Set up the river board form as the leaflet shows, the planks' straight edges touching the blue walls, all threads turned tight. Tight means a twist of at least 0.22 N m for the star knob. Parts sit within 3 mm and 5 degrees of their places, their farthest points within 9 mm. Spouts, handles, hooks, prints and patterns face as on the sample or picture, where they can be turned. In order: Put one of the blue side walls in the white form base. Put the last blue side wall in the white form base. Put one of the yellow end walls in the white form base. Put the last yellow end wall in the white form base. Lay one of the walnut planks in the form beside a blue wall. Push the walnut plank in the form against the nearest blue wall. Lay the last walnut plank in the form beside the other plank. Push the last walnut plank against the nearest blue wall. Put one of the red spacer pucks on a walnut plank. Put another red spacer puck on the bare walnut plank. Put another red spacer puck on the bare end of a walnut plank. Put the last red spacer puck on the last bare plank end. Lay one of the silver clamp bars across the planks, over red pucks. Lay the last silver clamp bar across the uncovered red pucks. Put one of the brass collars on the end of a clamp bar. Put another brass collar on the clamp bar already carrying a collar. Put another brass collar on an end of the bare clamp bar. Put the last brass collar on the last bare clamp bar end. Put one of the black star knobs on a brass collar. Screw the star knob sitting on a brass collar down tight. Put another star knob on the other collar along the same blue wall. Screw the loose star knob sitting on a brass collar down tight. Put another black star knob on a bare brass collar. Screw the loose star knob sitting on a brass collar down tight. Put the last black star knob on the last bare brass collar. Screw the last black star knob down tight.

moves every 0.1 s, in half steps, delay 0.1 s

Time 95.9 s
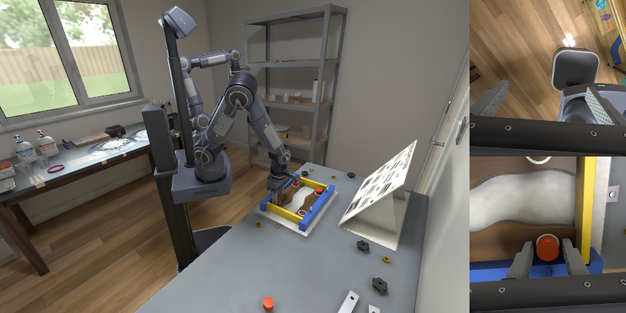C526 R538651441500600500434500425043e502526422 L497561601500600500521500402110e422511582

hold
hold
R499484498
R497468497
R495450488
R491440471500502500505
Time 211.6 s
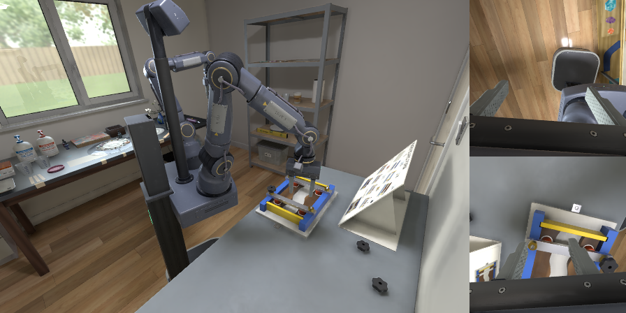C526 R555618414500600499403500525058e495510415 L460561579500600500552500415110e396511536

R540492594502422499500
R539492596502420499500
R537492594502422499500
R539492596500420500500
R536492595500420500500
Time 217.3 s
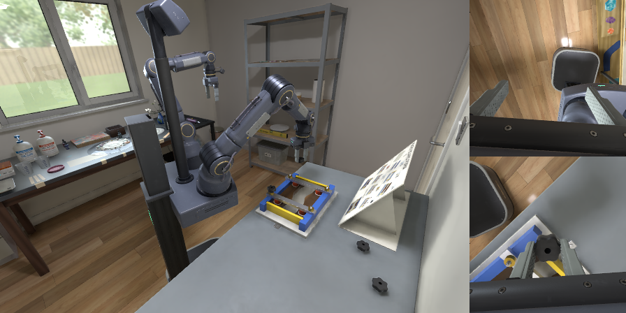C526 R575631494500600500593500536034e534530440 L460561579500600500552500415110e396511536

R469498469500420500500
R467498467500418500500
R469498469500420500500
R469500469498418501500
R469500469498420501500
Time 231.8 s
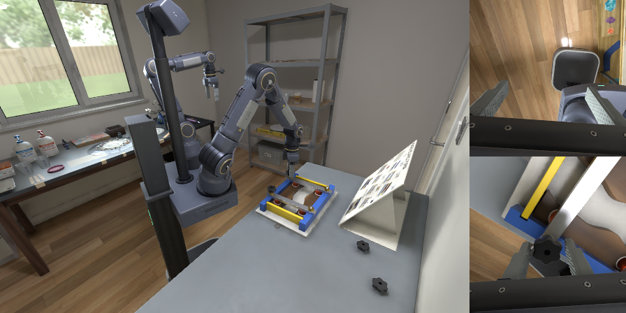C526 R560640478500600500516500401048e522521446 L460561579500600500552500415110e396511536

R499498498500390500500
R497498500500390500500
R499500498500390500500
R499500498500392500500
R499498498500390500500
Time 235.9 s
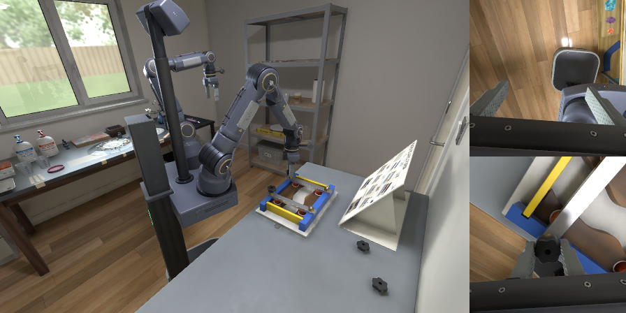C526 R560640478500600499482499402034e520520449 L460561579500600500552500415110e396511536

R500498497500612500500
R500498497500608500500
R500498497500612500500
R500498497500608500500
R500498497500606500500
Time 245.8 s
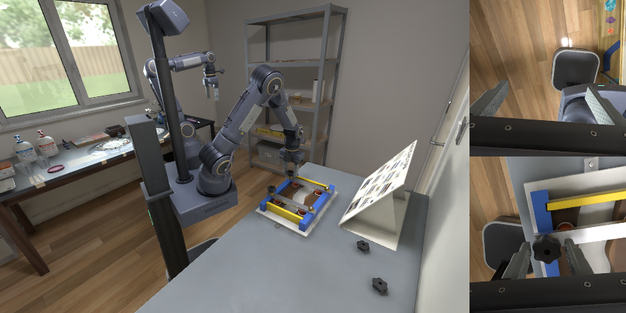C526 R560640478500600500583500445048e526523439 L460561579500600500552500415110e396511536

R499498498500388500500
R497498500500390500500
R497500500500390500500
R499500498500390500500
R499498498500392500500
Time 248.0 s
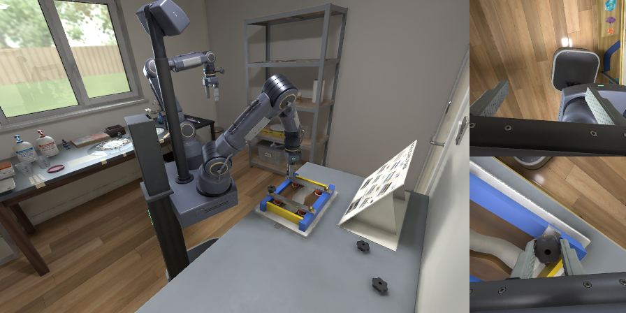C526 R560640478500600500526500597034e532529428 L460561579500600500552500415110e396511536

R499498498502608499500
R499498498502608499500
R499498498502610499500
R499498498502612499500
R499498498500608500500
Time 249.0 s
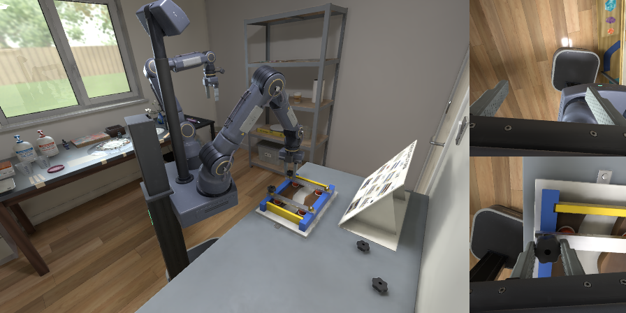C526 R560640478500600500572500430034e525522441 L460561579500600500552500415110e396511536

R499498498499608498500
R500498497500610500500
R500498497500610500500
R500498497498608501500
R500498497498610501500
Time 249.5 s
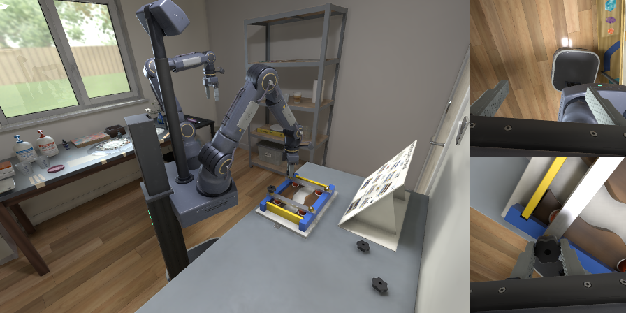C526 R560641478500600500477500403034e520520449 L460561579500600500552500415110e396511536

R500498497498612501500e487498532
R500498497498610501500
R500498497498610501500
R500498497498608501500
R500498497500596500500
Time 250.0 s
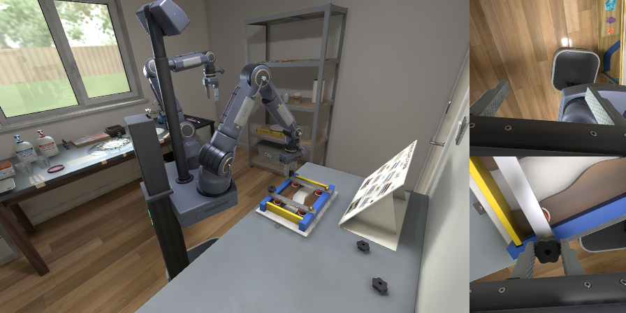C526 R560641479500600500404500471034e516520459 L460561579500600500552500415110e396511536

R500498497501568502500
R500498497501542502500
R500498497500520500500
R500498497500510500500
hold
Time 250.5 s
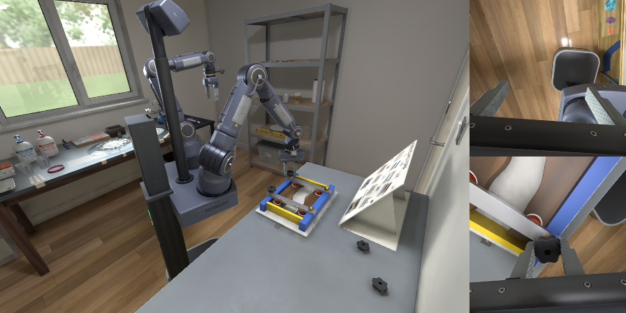C526 R560641479500600500400500504034e514520463 L460561579500600500552500415110e396511536

hold
R500498497500504500516
hold
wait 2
R497498497
hold
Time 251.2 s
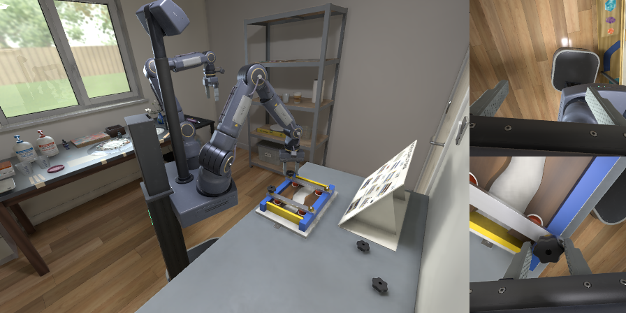C526 R560640478500600500400500506050e514520463 L460561579500600500552500415110e396511536

hold
R499500498
hold
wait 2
R499484498
R500466494500498500508
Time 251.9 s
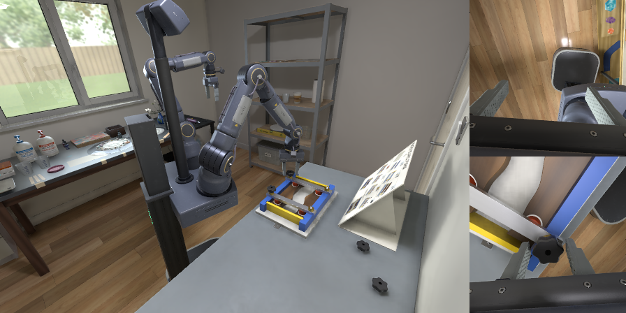C526 R560640478500600500400500506050e513520462 L460561579500600500552500415110e396511536

R503450482500492500500
R507442462500484500500
R516454432500468500500
R525476406500454500500
R529490389501448502500
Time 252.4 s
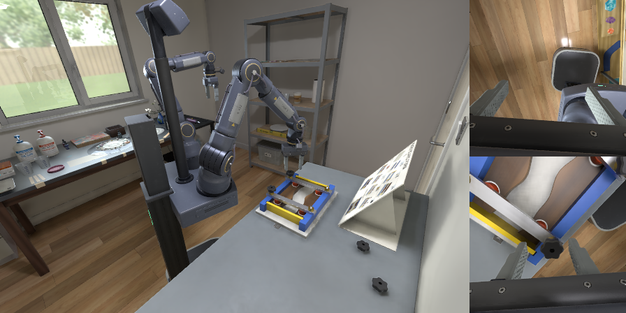C526 R564628465500600500402500482058e510514448 L460561579500600500552500415110e396511536

R530496381498444501500
R530498381500442500500
R531500382500442500500
R530500381499444498500
R532498379499442498500
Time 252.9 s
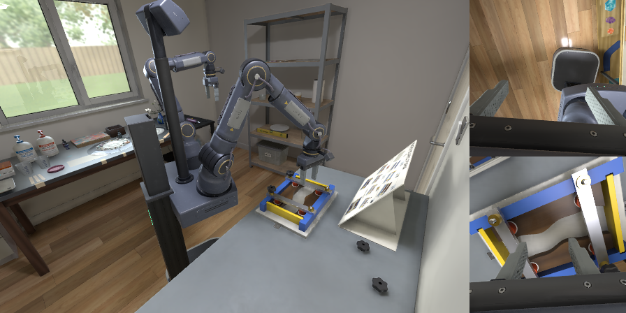C526 R572628435500600500421500438058e515516430 L460561579500600500552500415110e396511536

R531498382500442500500
R532498379500442500500
R530500378500442500500
R529500379499440498500
R530500381499440498500
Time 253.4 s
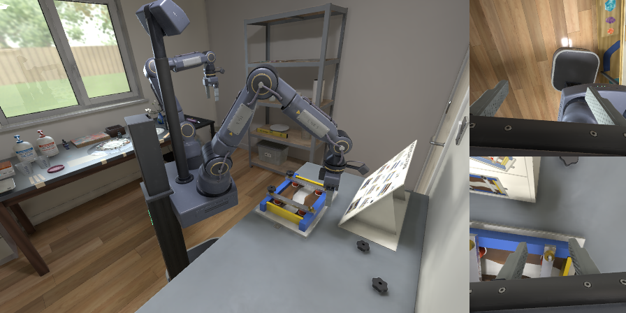C526 R581628402499600500464500407058e522522418 L461561579500600500552500415110e396511536

R532500379499442498500
R530502383500444500500
R529504379500442500500
R528512385499444498500
R528522385499444498500
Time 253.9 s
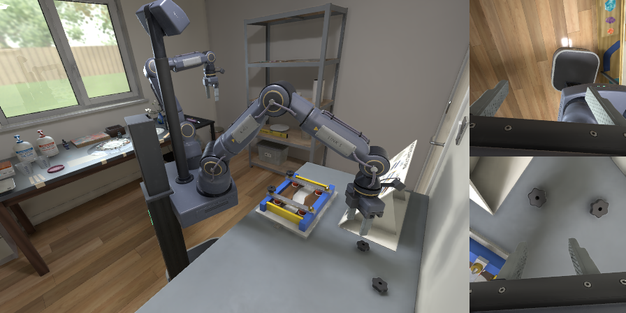C526 R590629366500600500523500403058e531536404 L461561579500600500552500415110e396511536

R526540400499450498500
R520560418499460498500
R513578447499474498500
R508586472499484498500
R504566489
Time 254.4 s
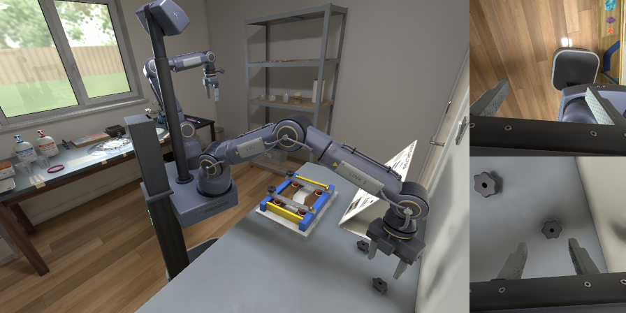C526 R595645347500600501552501415058e539557391 L461561578500600500552500415110e396511536

R502540499
R498516501
hold
hold
hold
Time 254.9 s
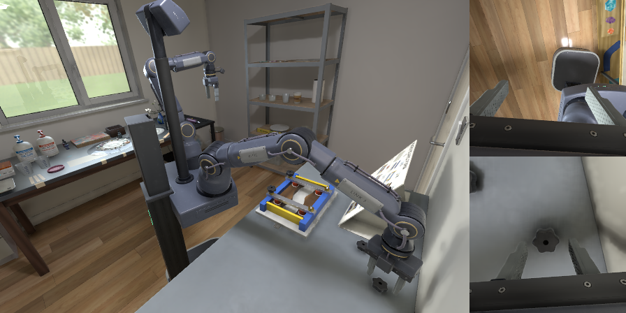C526 R596653347500600500554500416058e540561390 L461561579500600500552500415110e396511536

hold
R497496503
hold
R497496503
hold
hold
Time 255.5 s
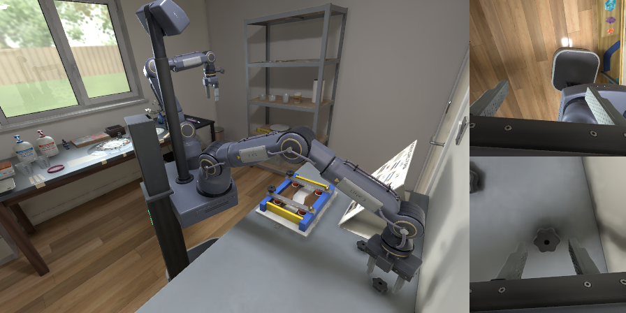C526 R596653347500600500554500416058e540560391 L461561579500600500552500415110e396511536

hold
R498510501
R497522503
R497526503500502500500
R497522500500502500460
R497516500500500500460
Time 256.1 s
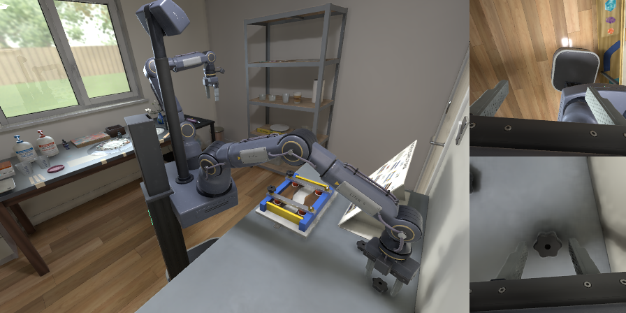C526 R596658347500600500553500415058e541563390 L461561579500600500552500415110e396511536

R498508501500500500460
R498500501
hold
R496496501499500498460
R497498500499500498490
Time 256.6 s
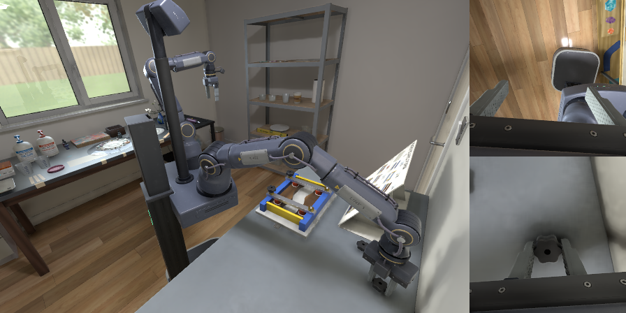C526 R596660347500600500553500415034e541564390 L461561579500600500552500415110e396511536

R497498500500500500490
R497498500500500500490
hold
hold
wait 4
R498484501
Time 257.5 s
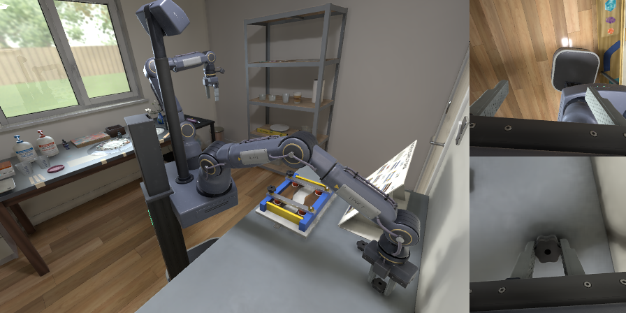C526 R596660347500600500553500415034e541564390 L461561579500600500552500415110e396511536

R497466503500498500500
R493436511500492500500
R490412519500486500500
R485398531500476500500
R478404545501464502500
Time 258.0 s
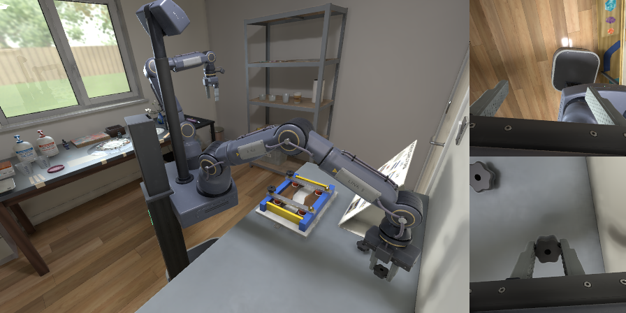C526 R594641351500600499562499422034e536550394 L461561579500600500552500415110e396511536

R469424565501446502500
R463446583500432500500
R459468594500424500500
R458484596501422502500
R456494597501420502500
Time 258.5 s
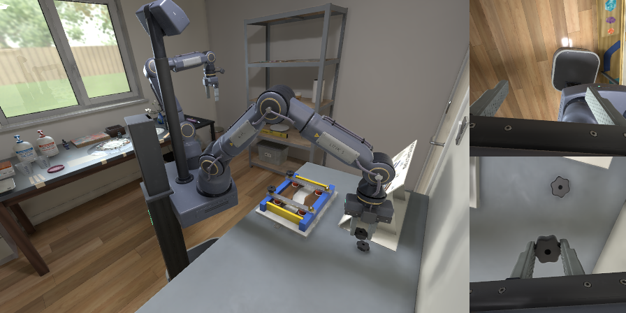C526 R584629374500600500597500474034e523529402 L461561579500600500552500415110e396511536

R456498594500422500500
R457498599500420500500
R457498599501420502500
R456500597501422502500
R459502592500426500500
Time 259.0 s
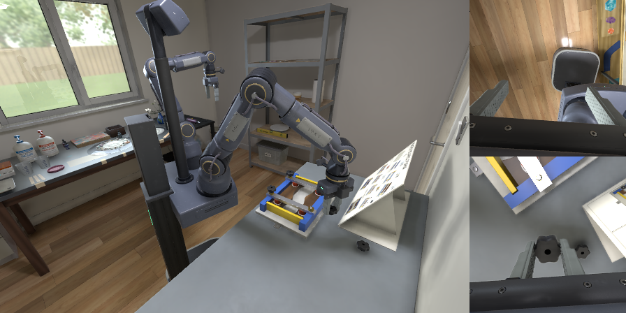C526 R573629400500600500588500547034e513520406 L461561579500600500552500415110e396511536

R463508583502432499500
R469516568501444502500
R479522544501462502500
R488522523500480500500
R495518510502492499500
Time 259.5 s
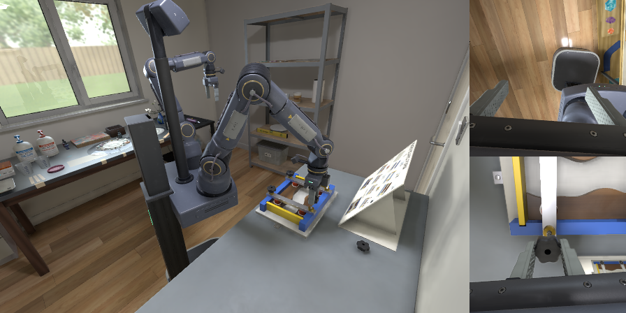C526 R566633416500600500558500581034e512519408 L461561579500600500552500415110e396511536

R497514503
R499508498
hold
hold
hold
R497502500
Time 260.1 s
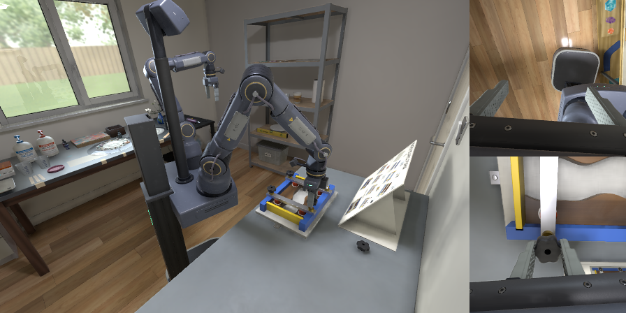C526 R566636416500600500558499582034e513520408 L460561579500600500552500415110e396511536

R497504500
R497506500498500501500
R499508498
R500514500
R498516501
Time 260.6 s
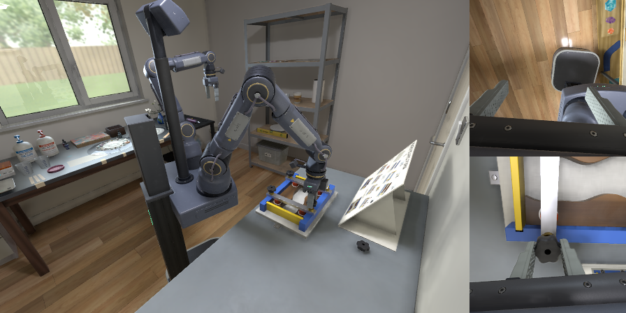C526 R566638416500600500558501582034e515521408 L460561579500600500552500415110e396511536

R497510500
hold
hold
R497504500500536500500
R498504501500574500500
R498504501500596500500
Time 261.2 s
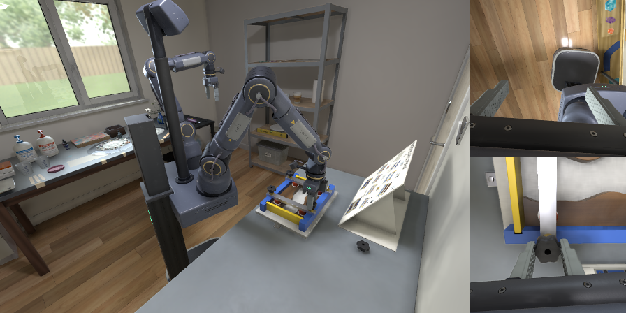C526 R566639416500600500572500570034e516521409 L460561579500600500552500415110e396511536

R497504500502606499500
R499504498502612499500
R499504498500612500500
R498504501500610500500
R498504501499614498500
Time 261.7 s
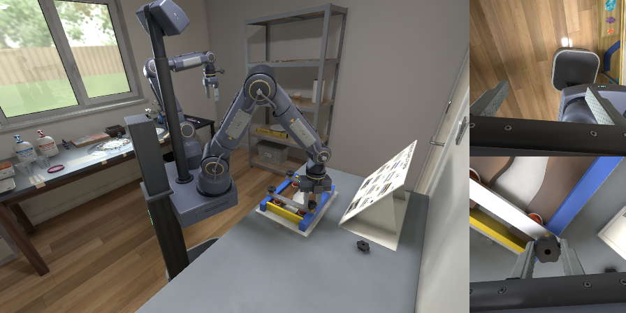C526 R566639416499600500598501478034e517520413 L460561579500600500552500415110e396511536

R497504500499612498500
R497504500499610498500
R497504500500612500500
R497504500500612500500
R497504500499612498500
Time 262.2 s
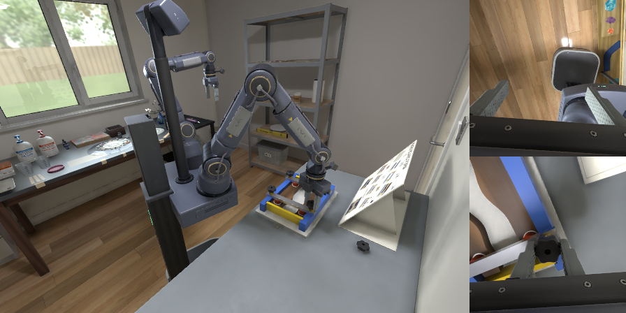C526 R566639416500600500530500405034e518519418 L460561579500600500552500415110e396511536

R497504500500610500500e510500533
R497504500500614500500
R497504500500610500500
R497504500500612500500
R497504500500610500500
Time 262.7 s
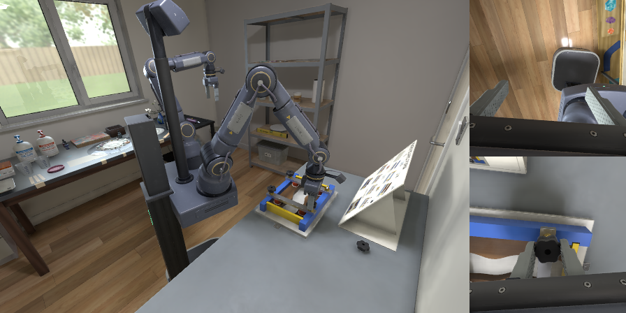C526 R566639416500600500433500426034e519519427 L460561579500600500552500415110e396511536

R497506500500614500500
R497506500500610500500
R497506500500612500500
R497506500500612500500
R498506501500610500500
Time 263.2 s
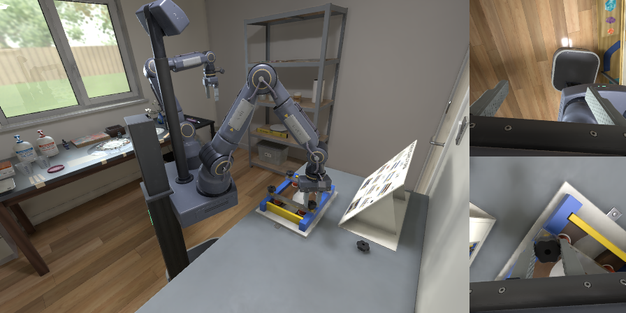C526 R566639416500600500405500531034e522520437 L460561579500600500552500415110e396511536

R498506501500610500500
R498506501500602500500
R497504500500584500514
R499502498500552500500
R500500500500520500500
